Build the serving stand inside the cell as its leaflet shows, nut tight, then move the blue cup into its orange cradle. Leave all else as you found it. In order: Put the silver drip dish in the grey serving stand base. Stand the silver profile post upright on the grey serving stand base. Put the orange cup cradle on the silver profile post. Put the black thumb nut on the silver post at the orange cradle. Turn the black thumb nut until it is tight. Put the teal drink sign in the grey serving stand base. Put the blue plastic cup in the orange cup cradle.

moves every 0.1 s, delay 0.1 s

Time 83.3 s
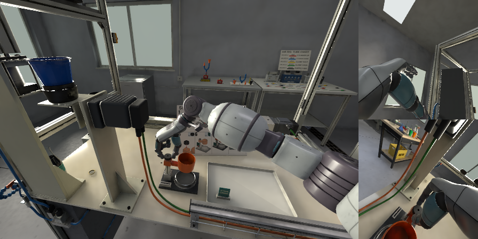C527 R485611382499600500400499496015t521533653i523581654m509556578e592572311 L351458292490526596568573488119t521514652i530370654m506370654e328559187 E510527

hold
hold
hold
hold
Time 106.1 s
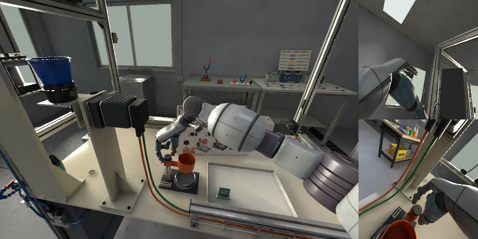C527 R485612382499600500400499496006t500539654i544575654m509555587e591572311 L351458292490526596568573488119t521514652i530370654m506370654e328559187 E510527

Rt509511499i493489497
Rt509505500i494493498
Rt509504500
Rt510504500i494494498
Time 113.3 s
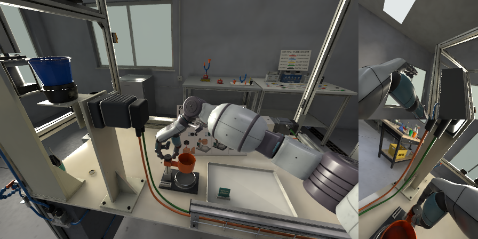C527 R485612382499600500400499496019t521530654i523584654m509555587e591573311 L351458292490526596568573488119t521514652i530370654m506370654e328559187 E510527

Rt490500500i510500500
Rt483506500i516494500
Rt482510500i516491500
Rt489511500i510491500
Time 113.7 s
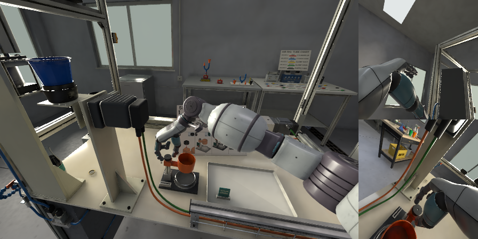C527 R485612382499600500400499496014t504533654i540580655m509555587e591572311 L351458292490526596568573488119t521514652i530370654m506370654e328559187 E510527

Rt499511500i501491499
Rt508512500i495489498
Rt509511499i493489497
Rt510506500i495493498
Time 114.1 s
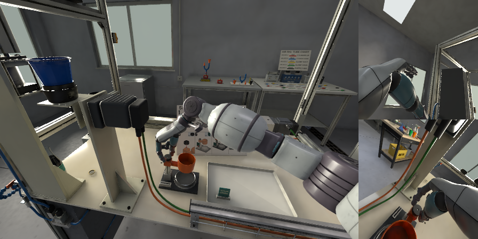C527 R485612382499600500400499496001t503543654i541572654m509556587e591572311 L351458292490526596568573488119t521514652i530370654m506370654e328559187 E510527

Rt510504500i495494498
Rt511504499i494495497
Rt512504499i493495497
Rt513505498i492495497
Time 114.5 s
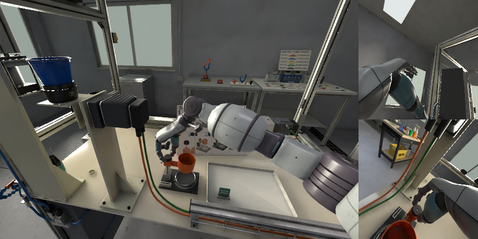C527 R485612381499600500400499496007t507538654i537576654m509556587e591573311 L351458292490526596568573488119t521514652i530370654m506370654e328559187 E510527

Rt513506498i491494497
Rt513508497i491493497
Rt512510497i493492497
Rt510511498
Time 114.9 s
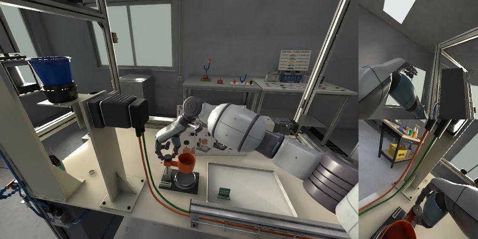C527 R485612382499600500400499496015t517532653i525580654m509556587e591573311 L351458292490526596568573488119t521514652i530370654m506370654e328559187 E510527

Rt504499500i498502500
Rt501496499i499505500
Ri501505500
Rt493498500i507502500
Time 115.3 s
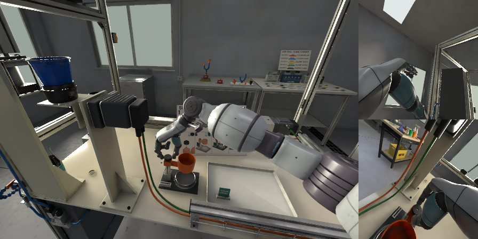C527 R485612382499600500400499496020t520529653i523585654m509556587e591573311 L351458292490526596568573488119t521514652i530370654m506370654e328559187 E510527

Rt485503500i514497500
Rt481509500i517491500
Rt486511500i513490500
Rt496510500i505490499
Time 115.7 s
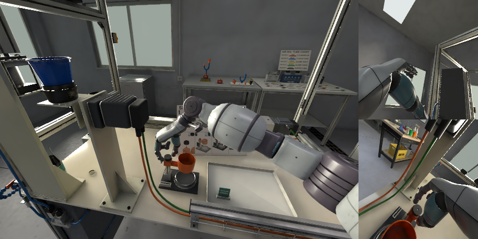C527 R485612381499600500400499496011t501535653i542578654m509556587e591572311 L351458292490526596568573488119t521514652i530370654m506370654e328559187 E510527

Rt505511500i497490499
Rt509511500i493489498
Rt509506500i494493498
Rt510505500
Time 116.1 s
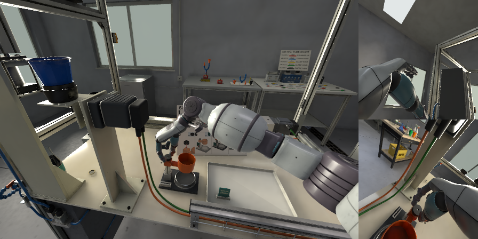C527 R485612382499600500400499496001t503542654i540572655m509556587e591572311 L351458292490526596568573488119t521514652i530370654m506370654e328559187 E510527

Ri495495497
Rt511504499i493495497
Rt513504498i492495497
Rt514505498i491494497
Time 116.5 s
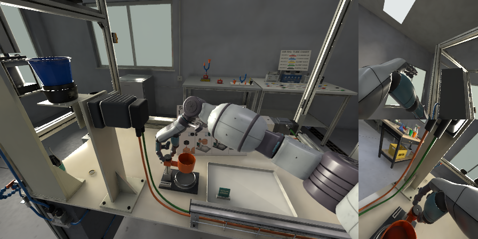C527 R485612382499600500400499496009t508537653i535577654m509556587e591573311 L351458292490526596568573488119t521514652i530370654m506370654e328559187 E510527

Rt514507498i492493497
Rt513509498i493492498
Rt511511498i495491498
Rt505500500i496501500
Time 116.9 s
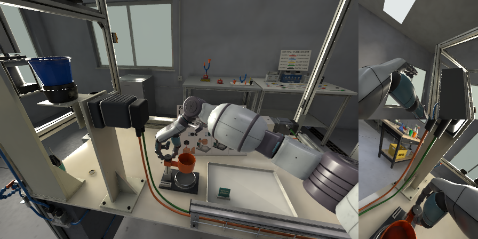C527 R485612382499600500400499496015t519532654i525581655m509556587e591573311 L351458292490526596568573488119t521514652i530370654m506370654e328559187 E510527

Rt502497499i498504499
Rt501496499i500505499
Rt496497500i504503500
Rt488501500i512499500
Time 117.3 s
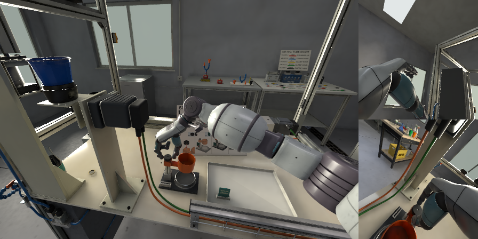C527 R485612382499600500400499496022t520529653i524586654m509556587e591573311 L351458292490526596568573488119t521514652i530370654m506370654e328559187 E510527

Rt482507500i517493500
Rt483511500i516490500
Rt492510500i508490500
Rt501511500i499490499
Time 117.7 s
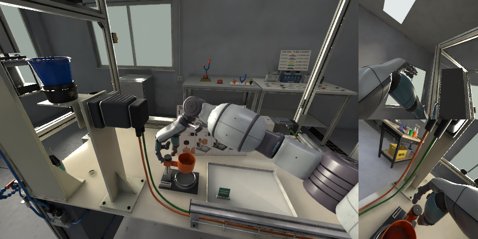C527 R485612382499600500400499496008t500537654i544576655m509556587e591572311 L351458292490526596568573488119t521514652i530370654m506370654e328559187 E510527

Rt508511500i494489498
Rt509510499i494490497
Rt510505500i495493498
Rt510504500i494494498
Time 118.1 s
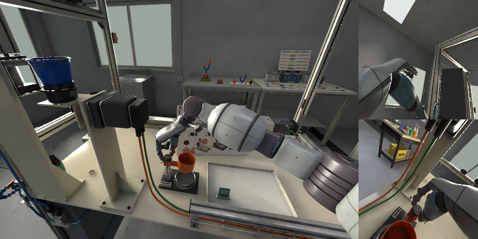C527 R485612381499600500400499496001t503542653i541572654m509556587e591572311 L351458292490526596568573488119t521514652i530370654m506370654e328559187 E510527

Rt511504499i493495497
Rt512505499i492495497
Rt514505498i492495497
Rt514507498i492494497
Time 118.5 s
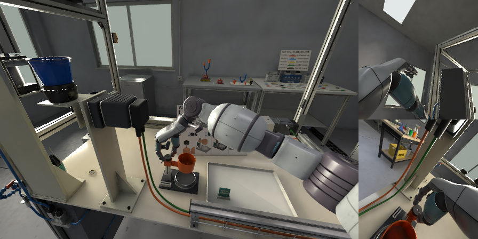C527 R485612381499600500400499496010t509536654i534578655m509556587e591573311 L351458292490526596568573488119t521514652i530370654m506370654e328559187 E510527

Rt513508497i492493497
Rt512510497i494491497
hold
Rt503498500i498503500
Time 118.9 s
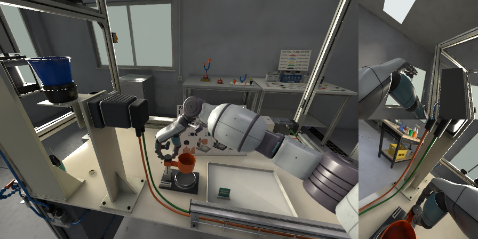C527 R485612382499600500400499496015t520532653i524581654m509556587e591573311 L351458292490526596568573488119t521514652i530370654m506370654e328559187 E510527

Rt501496500i499505500
Rt498496500i501505500
Rt491499500i508501500
R500501500t484505500i515496500
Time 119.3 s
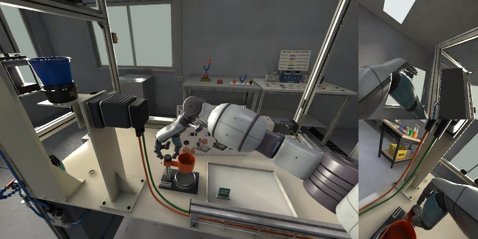C527 R485612382499600500400499496022t517528653i526585654m509556587e591573311 L351458292490526596568573488119t521514652i530370654m506370654e328559187 E510527

Rt482510500i517491500
Rt488511500i512490500
Rt498510499i503490499
Rt506511499i496490498
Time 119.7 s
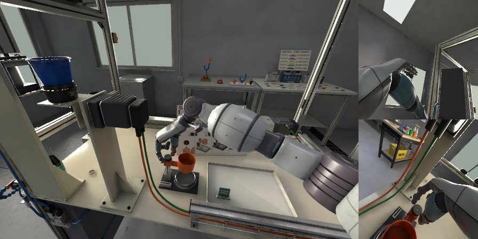C527 R485612381499600500400499496005t500540654i543574654m509556587e591573311 L351458292490526596568573488119t521514652i530370654m506370654e328559187 E510527

Rt509511499i493489497
Rt509505500i494493498
Rt510504500
Rt511504500i494494498
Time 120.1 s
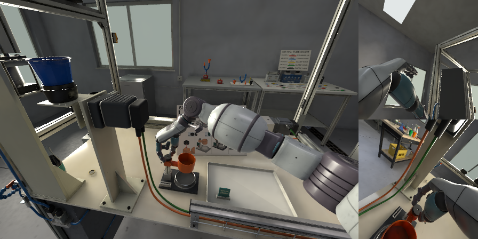C527 R485612381499600500400499496003t504541653i540573654m509556587e591573311 L351458292490526596568573488119t521514652i530370654m506370654e328559187 E510527

Rt512504499i493495497
Rt513505499i492495497
Rt514506498i492494497
Rt514508498i492493497
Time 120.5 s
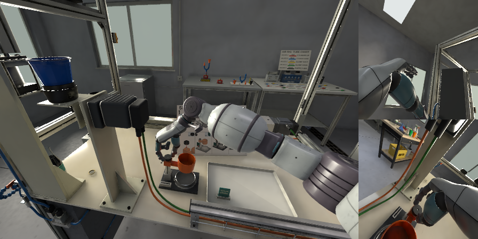C527 R485612382499600500400499496012t511535654i532579655m509556587e591573311 L351458292490526596568573488119t521514652i530370654m506370654e328559187 E510527

Rt513509497i493492497
Ri495491497
Rt504499500i497501500
Rt501496500i499504500
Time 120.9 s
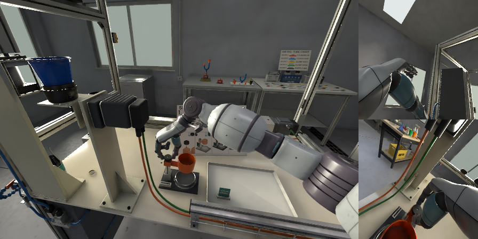C527 R485612382499600500400499496016t521532653i523581654m509556587e591573311 L351458292490526596568573488119t521514652i530370654m506370654e328559187 E510527

Rt500496500i500505500
Rt495498500i506502500
Rt487502500i513498500
Rt482508500i517492500
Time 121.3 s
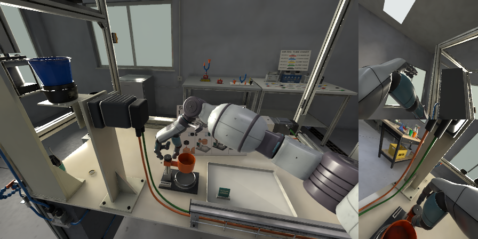C527 R485612382499600500400499496021t515529654i530585654m509556587e591573311 L351458292490526596568573488119t521514652i530370654m506370654e328559187 E510527

Rt484510500i515490500
Rt493510500i506491500
Rt503511500i498490499
Rt509512499i493489497
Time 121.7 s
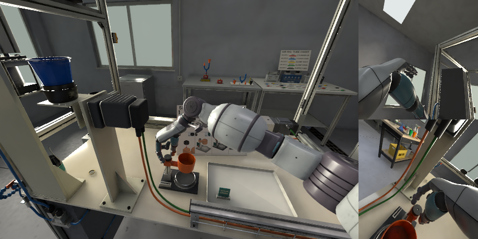C527 R485612382499600500400499496003t501541654i543573654m509556587e591573311 L351458292490526596568573488119t521514652i530370654m506370654e328559187 E510527

Rt510507500i494492498
Rt509505500
Rt510505500i494494498
Rt511505499i493494497
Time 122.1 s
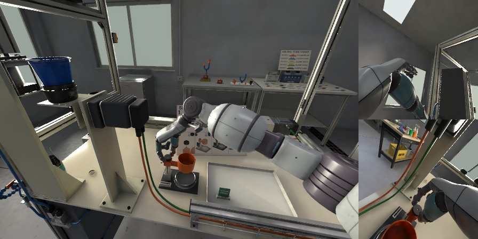C527 R485612381499600500400499496004t504540654i540574655m509556587e591573311 L351458292490526596568573488119t521514652i530370654m506370654e328559187 E510527

Rt512505499i492495497
Rt514506498i492494497
Rt514507498i491493497
Rt513509497i492492497
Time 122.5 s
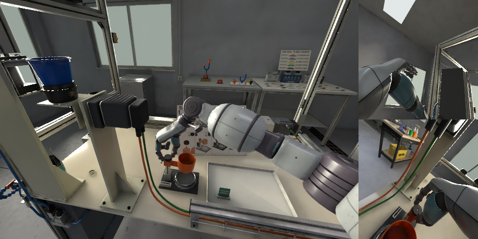C527 R485612381499600500400499496013t513534654i530580655m509556587e591573311 L351458292490526596568573488119t521514652i530370654m506370654e328559187 E510527

Rt511510497i494491497
Rt505500499i497501499
Rt502497500i499503500
Rt501496500i500505500
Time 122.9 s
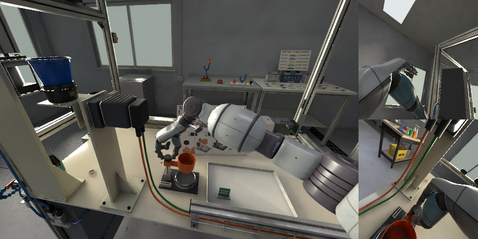C527 R485612382499600500400499496018t521531653i523583654m509556587e591573311 L351458292490526596568573488119t521514652i530370654m506370654e328559187 E510527

Rt497497500i503503500
Rt489500500i510500500
Rt482506500i516494500
Rt482510500i516490500
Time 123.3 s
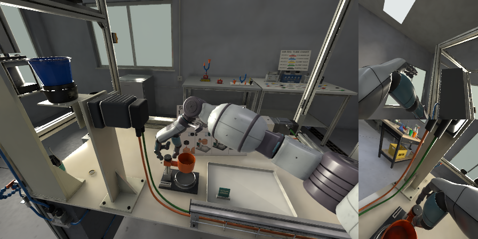C527 R485612382499600500400499496019t510530654i534584655m509556587e591573311 L351458292490526596568573488119t521514652i530370654m506370654e328559187 E510527

Rt490511499i510490499
Rt500511500i501491499
Rt507511500i495490498
Rt509510500i493490498
